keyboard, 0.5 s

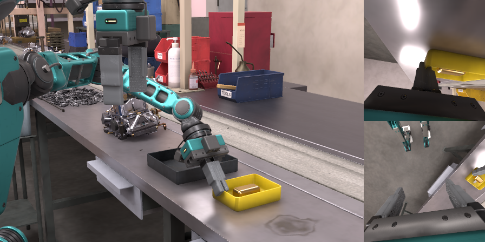R -88 129 712, 0 100 0, 26 0 97, 94. L 83 402 970, 35 72 -60, 87 0 50, 2. Camera 437, 0 24 97, 100 1 0

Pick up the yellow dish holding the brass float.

L> a8 r26 w15 i2 e1 j1 x2
